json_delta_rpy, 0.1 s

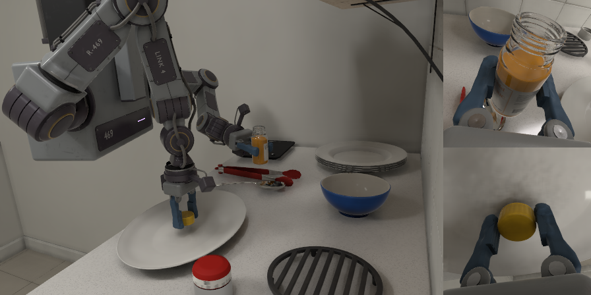R 237 -93 40, 0 0 -100, -30 -95 0, 37. L 379 146 126, 79 -58 -18, -59 -81 0, 39. Base. Camera 499 -743 382, -24 93 -26, 97 23 -8

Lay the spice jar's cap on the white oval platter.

{"right": {"position": {"x": 0.1, "y": -0.3, "z": -3.8}, "grip": 0.39}, "left": {"position": {"x": -1.3, "y": 23.9, "z": 0.0}, "rotation": {"roll": -0.1, "pitch": 0.0, "yaw": 3.8}, "grip": 0.01}}
